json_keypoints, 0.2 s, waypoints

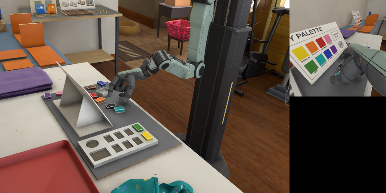R 550 60 93, 57 28 -77, 44 -90 -1, 43, tips 20 14 149, 20 99 150, 8 52 89, -14 49 79. Base. Camera 1016 1057 689, -46 -75 -47, -87 49 6
{"arm": {"points": [482.2, 26.1, 186.0, 536.6, 88.4, 93.5, 564.3, 31.8, 93.2], "thumb": [19.6, 13.6, 148.6], "index": [19.5, 98.9, 149.7], "middle": [8.1, 52.3, 89.1], "ring": [-13.6, 48.5, 79.4]}, "base": [0.0, 0.0, 0.000]}

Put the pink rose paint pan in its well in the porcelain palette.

{"arm": {"points": [489.6, -15.7, 185.7, 541.0, 51.2, 94.7, 572.7, -3.5, 94.4], "thumb": [19.7, 13.3, 148.6], "index": [19.5, 99.6, 149.7], "middle": [8.1, 52.0, 89.1], "ring": [-13.5, 48.4, 79.3]}}
